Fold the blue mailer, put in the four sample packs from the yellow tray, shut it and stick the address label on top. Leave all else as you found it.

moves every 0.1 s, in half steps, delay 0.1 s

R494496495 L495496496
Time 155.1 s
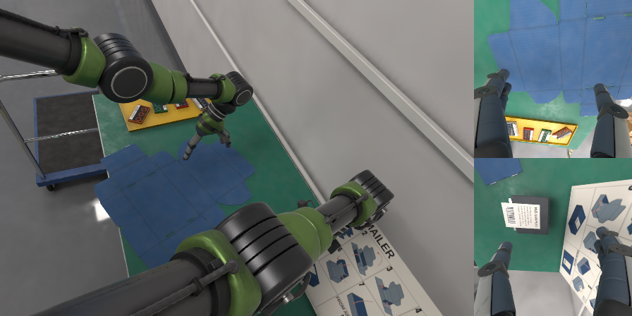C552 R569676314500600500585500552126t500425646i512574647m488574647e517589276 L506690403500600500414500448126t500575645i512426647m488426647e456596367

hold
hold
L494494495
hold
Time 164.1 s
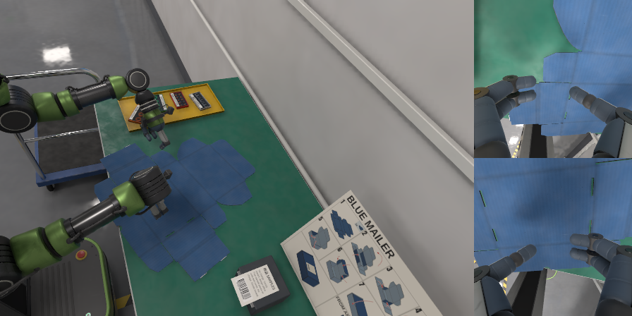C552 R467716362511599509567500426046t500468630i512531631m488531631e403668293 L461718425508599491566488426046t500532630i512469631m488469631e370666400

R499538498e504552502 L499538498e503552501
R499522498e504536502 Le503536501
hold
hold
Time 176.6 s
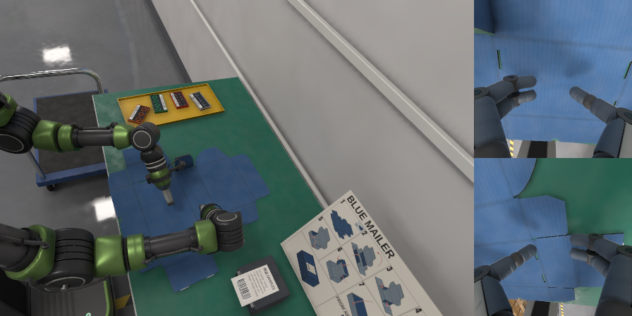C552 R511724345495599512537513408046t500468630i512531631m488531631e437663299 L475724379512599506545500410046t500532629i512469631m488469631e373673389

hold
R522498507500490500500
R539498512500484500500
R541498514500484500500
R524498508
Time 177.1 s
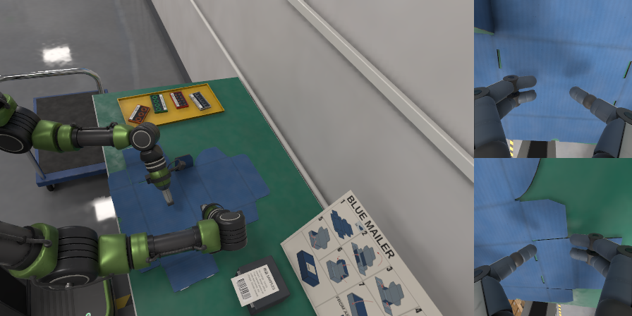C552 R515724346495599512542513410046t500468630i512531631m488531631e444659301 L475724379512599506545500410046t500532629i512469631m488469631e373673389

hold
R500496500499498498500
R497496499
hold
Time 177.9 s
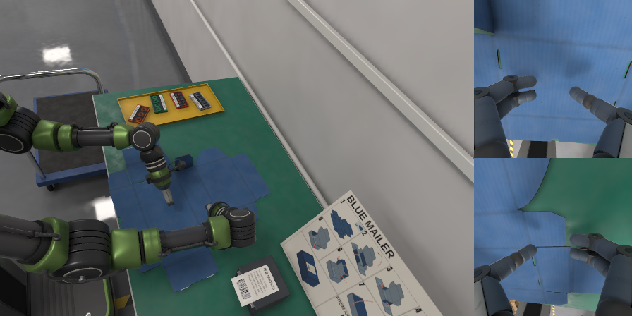C552 R517724347495599511544512411046t500468630i512531631m488531631e446658301 L475724379512599506545500410046t500532629i512469631m488469631e373673389

R491498501500502500500 L495498503 B501494504
R488498501 L493498504500502500500 B501491506
R487500499500504500500 L493500504500504500500 B502489507
R487500499500504500500 L492500506 B502487509
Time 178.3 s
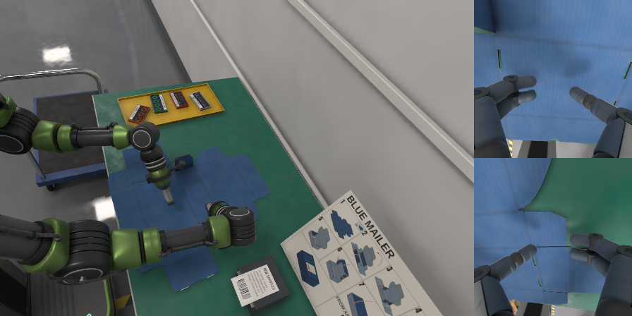C552 R517724347495599511545512411046t500468630i512531631m488531631e446659300 L475724379512599506545500411046t500532629i512469631m488469631e374673387

R484498501500506500500 L490498510500506500500 B502486510
R483498504500506500500 L488498511 B502485511
R481498503500506500500 L488498511502506499500 B502485511
R481498503500506500500 L488498511502506499500 B502485511
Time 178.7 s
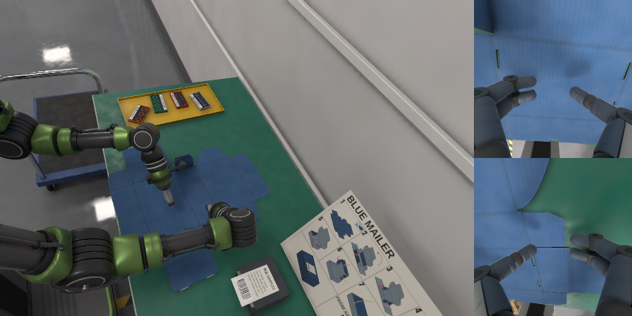C552 R518724347494599511545512411046t500468630i512531631m488531631e447661297 L475724379512599506545500411046t500532629i512469631m488469631e374673383

R484498501 L490500510500506500500 B502486510
R485498503500504500500 L490498510 B502487509
R487500502500504500500 L491500508500504500500 B502489507
R489498502 L493500507 B501492506
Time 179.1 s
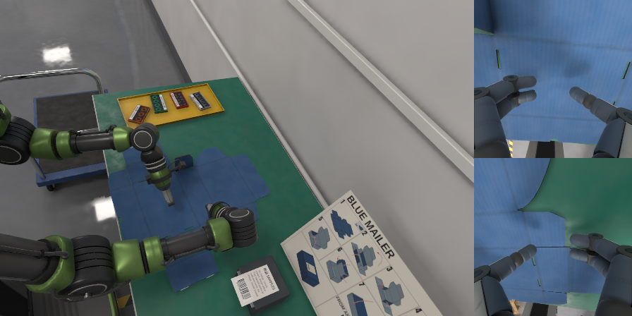C552 R518724347494599511545512411046t500468630i512531631m488531631e448662294 L475724379512599506545500411046t500532629i512469631m488469631e375673379

R491498501 L493498504 B501495504
hold
hold
hold
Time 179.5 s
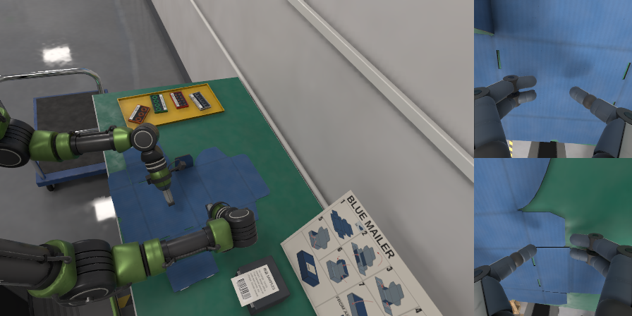C552 R518724347494599511545512411046t500468630i512531631m488531631e448663293 L475724379513599507545500411046t500532629i512469631m488469631e374673378

L498500501
R497498499
hold
hold
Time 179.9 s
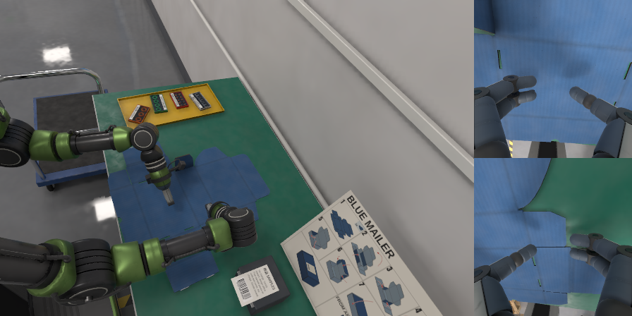C552 R517724347494599511545512411046t500468630i512531631m488531631e448663293 L475724379513599506545500411046t500532629i512469631m488469631e375673378

R498530501 L497526499
R499556503 L496552498
R499562503 L496562498
R499542506 L498550497
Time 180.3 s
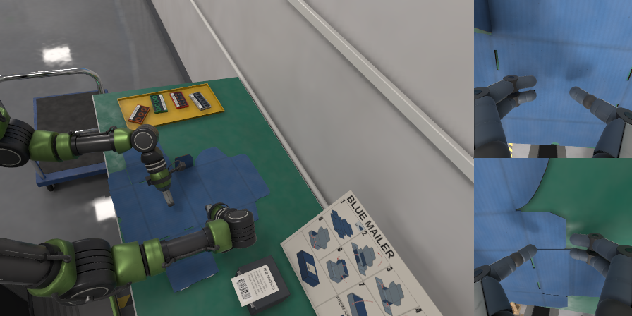C552 R517730347494599511545512411046t500468630i512531631m488531631e449662294 L475731379512599506545500411046t500532629i512469631m488469631e374673378

R494518509 L499528498
R490506514503500501500
R491500511514500507500 Lm500500502
R496494508529500514500 Lt500502502
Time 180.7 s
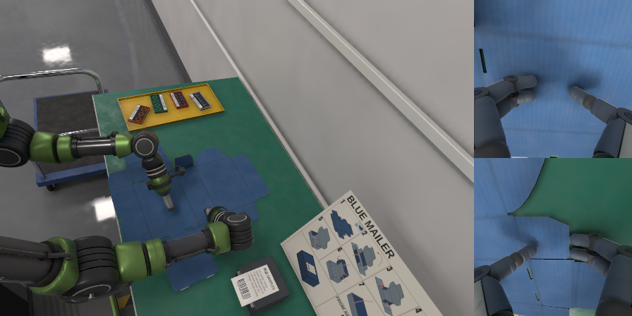C552 R517732349494599511545513411046t500468630i512531630m488532630e450662294 L475732379513599506545500411045t500531628i512469631m488469629e375673378

R498490501541500521500
R501488497547500523500i500498500m500498500 Lm500500503
R501484497548500525500
R501480497548500525500i500497501m500497501 Lt500503503m500501504
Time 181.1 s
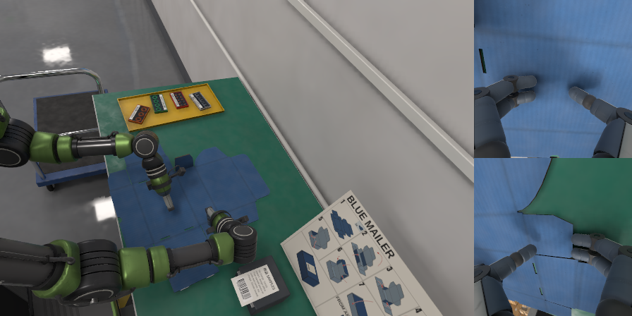C552 R517730349484594531542535416048t500468630i512533630m488533630e455660291 L475732379513599506545500411045t500531628i512469631m488468629e375673378

R499478498547500523500
R499476498545500523500i500496500m500496500
R497472502533500516500i500495499m500495499
R496468508i500494499m500494499 Lt500504503
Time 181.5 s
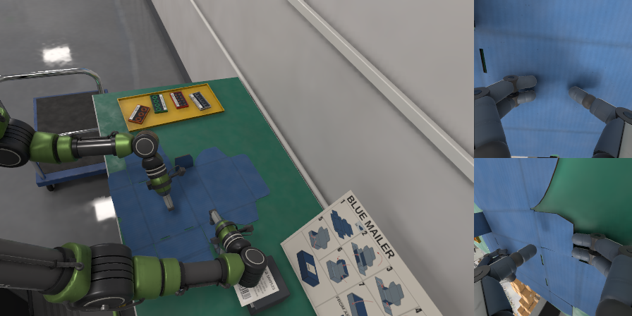C552 R517727348474581553536559428049t500468630i512534631m488534631e463654289 L475732379513599506545500411045t500531629i512469631m488469630e375673378

R492466513m500493499 Lm500501504
R487464521i500494499
R480456535i500494499m500494499 Lt500505503
R472448551 Lt500505502
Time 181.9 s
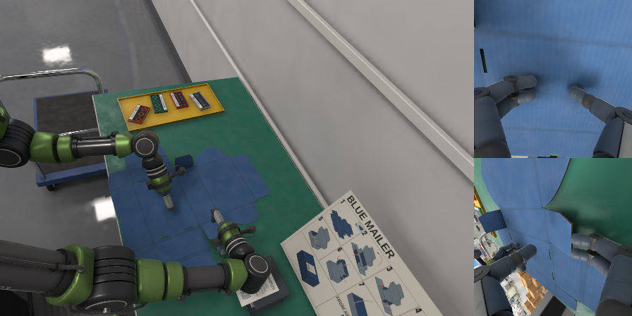C552 R516720350472578557535563431045t500468630i512531630m488531630e460657288 L475732379513599506545500411045t500531630i512469631m488469630e375673378

R462450569
R457462582i500498502m500498502
R453482587i500501503m500501503 Lt500506502m500500503
R451502589i500504504m500504504
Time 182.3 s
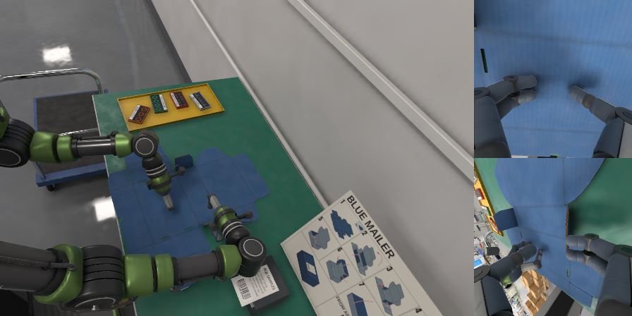C552 R512713359472578557535563431039t500468630i512524628m488524628e453661292 L475732379513599506545500411045t500532630i512469631m488470631e375673378

R455526584i500506504m500506504
R460538576i500505502m500504501 L496510501m500498503
R468558563i500504501 L486478505498500501500
R473566550i500504500m500502499 L472444512m500497503
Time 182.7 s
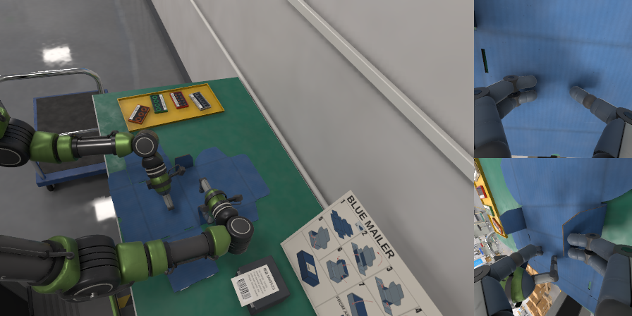C552 R504718374471577557535564431044t500468630i512530632m488530632e451661296 L475732379512599506545500411047t500534631i512469631m488471631e375673378

R482552531 L440432529492500503500t500502500
R487522513 L409440547489500502500t500497499m500500499
R496468493492500496500i500501499 L387462557485502503500t500496498m500501498
R499424477484500491500 L382474561485502503500
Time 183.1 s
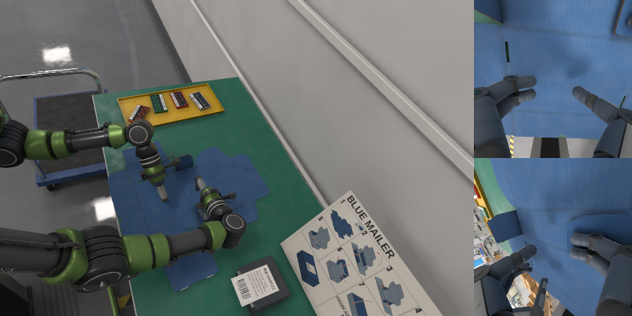C552 R503723377471577557535563431046t500468630i512532631m488531631e452660298 L463722385511599501545496411048t500534630i512469631m488469632e366675377

R501398451477500487500 L380486558485502506500t500498499
R498398422473500485500i500499500 L377496557486500507500m500500499
R481424397471500486500 L373508552488500508500
R461456382472500487500 L374516549490500510500
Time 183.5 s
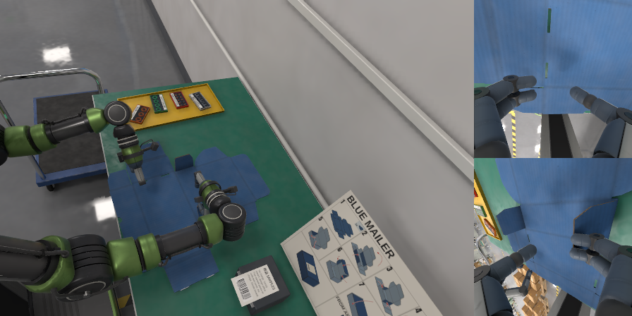C552 R503710369477585547539552424046t500468630i512532631m488531631e443666293 L446721393509599493544490411046t500532630i512469631m488469631e355675374

R437488378473500489500i500499500 L403516535
R425510379475500488500 L441512520
R418522382475500488500 L474506508
R416530383475500488500
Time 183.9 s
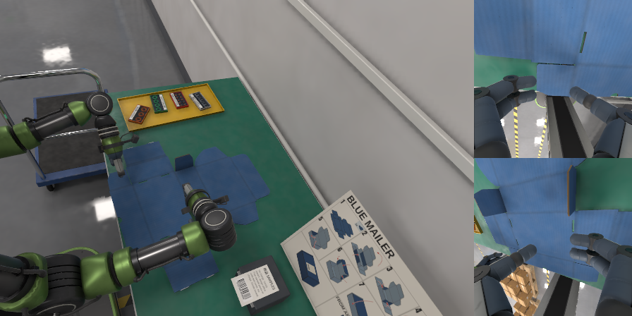C552 R492708348485593533542536417046t500468630i512531631m488531631e428672284 L432723399506599489545488411046t500532630i512469631m488469631e350675370

R412542391474500491500
R410554399474498491500
R407568409475498488500
R408574418475498488500
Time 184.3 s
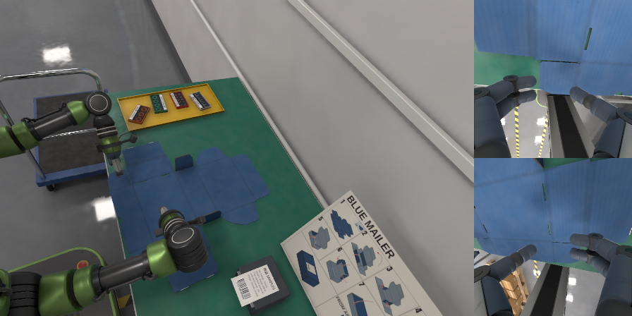C552 R480714333490597521544523413046t500468630i512531631m488531631e410675277 L431723399505599489545488411046t500532630i512469631m488469631e350675370

R430560439482500491500
R458536466
hold
R495504496497500499500
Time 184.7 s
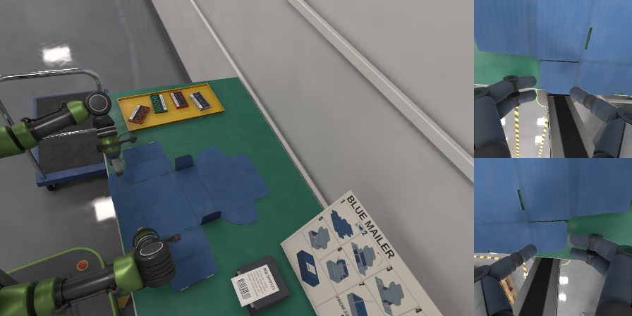C552 R469723323495599512544513411046t500468630i512531631m488531631e399675274 L431723399505599489545488411046t500532630i512469631m488469631e350675371

hold
hold
hold
R500532500 L499530498
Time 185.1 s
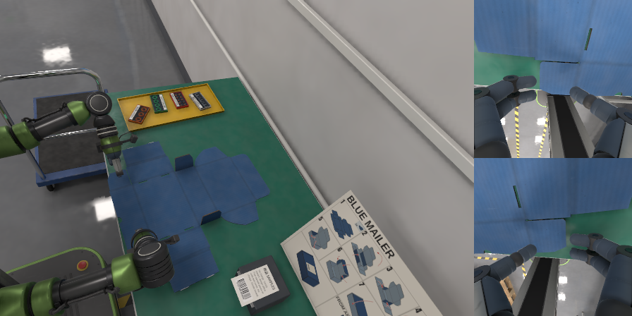C552 R469723323495599511545512411046t500468630i512531631m488531631e398675274 L431724399505599489545488411046t500532630i512469631m488469631e350675371

R501560502 L502558499
R499564503 L502564496
R499544506 L504544495
R495520511 L505520489
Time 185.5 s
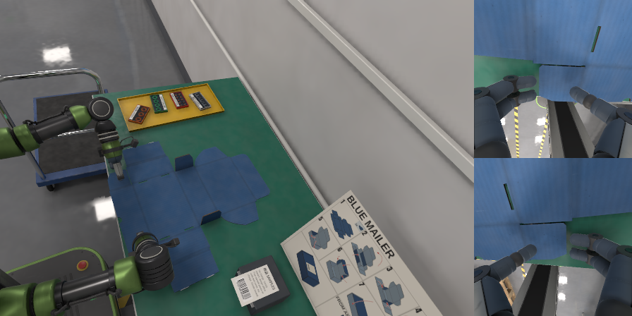C552 R470732323494599511545512411046t500468630i512531631m488531631e399675274 L432732399505599489545488411046t500532630i512469631m488469631e350675371

R490506514503500501500 L506506484498500497500
R491500511514500507500 L503500486484500491500
R495496506529500514500 L502494492471500486500
R497490499541500521500 L499490498459500479500i500502500
